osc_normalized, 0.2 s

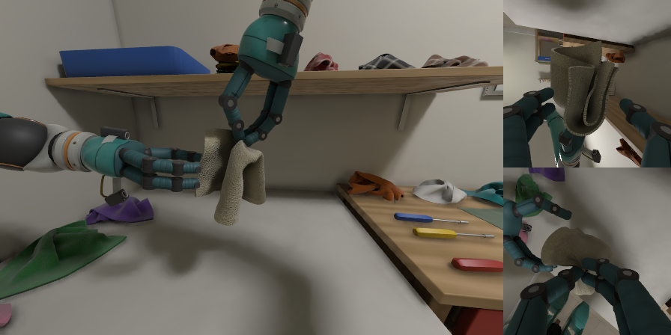R 472 26 1054, 7 30 -95, 57 -79 -21, 0, tips 0 -13 144, 12 1 145, -12 -1 145. L 469 115 1004, 21 -96 -18, 98 22 -1, 90, tips 0 54 146, 12 -53 147, -12 -53 147. Base. Head 3 17. Camera 201 5 1084, 95 5 -30, 5 -100 0

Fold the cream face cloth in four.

[0.000, 0.000, 0.000, 0.000, 0.000, 0.000, 1.00, 0.000, 0.000, 0.000, 0.000, 0.000, 0.000, 0.000, 0.000, 0.000, 0.017, -0.097, -0.019, 0.000, 0.000, 0.000, -0.44, 0.000, 0.000, 0.000, 0.000, 0.000, 0.000, 0.000, 0.000, 0.000, 0.000, 0.000, 0.000, 0.000, 0.000]
